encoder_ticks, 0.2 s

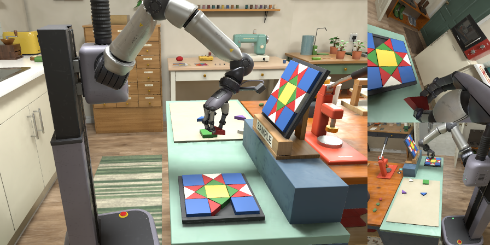R joints 152 23 -19 96 -36 -81 151, 353 -424 940, -1 1 -100, -94 -33 1, 18, tips 12 24 104, 20 54 105, 5 54 105, -9 36 47. Torso joints 703. Base. Camera 58 -1186 1269, 23 90 -36, 97 -25 0
3774,2306,1830,3142,1643,1122,3767,18,12,24,104,20,54,105,5,54,105,-9,36,47,703,0,0,2048

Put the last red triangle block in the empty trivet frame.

3794,2293,1829,3167,1645,1124,3777,3,14,34,101,19,47,103,5,48,103,-9,36,47,703,13,-48,1991
